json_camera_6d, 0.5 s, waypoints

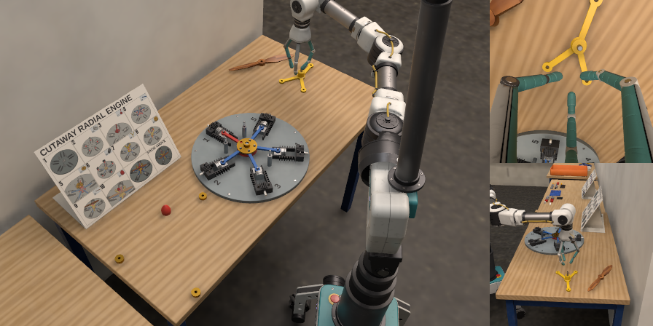R 210 -384 1996, -1 66 75, 73 51 -45, 35, tips 0 -24 200, 21 12 200, -21 12 199. Base. Camera 1346, -1 -65 -76
{"arm": {"position": [0.210, -0.384, 1.996], "rotation": [0.680, -0.546, 0.489, 0.733, 0.512, -0.448], "gripper": 0.035, "thumb": [0.000, -0.024, 0.200], "index": [0.021, 0.012, 0.200], "middle": [-0.021, 0.012, 0.199]}, "base": [0.000, 0.000, 0.000]}

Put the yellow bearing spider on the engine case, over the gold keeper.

{"arm": {"position": [0.237, -0.415, 2.038], "rotation": [0.551, -0.633, 0.544, 0.835, 0.418, -0.358], "gripper": 0.036, "thumb": [0.000, -0.024, 0.200], "index": [0.021, 0.012, 0.200], "middle": [-0.021, 0.013, 0.200]}, "base": [0.000, 0.000, 0.000]}
